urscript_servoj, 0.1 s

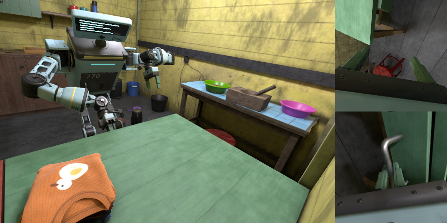R joints 109 33 -99 99 21 -64 -1, 657 -145 692, 76 0 -65, 65 0 76, 12. L joints 136 46 -88 120 74 -86 -16, 544 182 901, 47 -1 -88, -88 1 -47, 97. Torso joints 272. Base. Camera 1351 -446 1203, -66 63 -41, 65 75 12
servoj([1.9017, 0.5760, -1.7352, 1.7228, 0.3703, -1.1220, -0.0245]) # right
rq_move(228) # right
servoj([2.3690, 0.7991, -1.5358, 2.0867, 1.2934, -1.5094, -0.2854]) # left
rq_move(31) # left
set_torso([0.272])
set_base([0.000, 0.000, 0.0000])

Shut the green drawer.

servoj([1.9043, 0.5482, -1.7241, 1.6433, 0.3891, -1.0784, -0.0533]) # right
rq_move(254) # right
servoj([2.3685, 0.7996, -1.5358, 2.0860, 1.2935, -1.5085, -0.2864]) # left
set_base([0.000, 0.000, 0.0001])
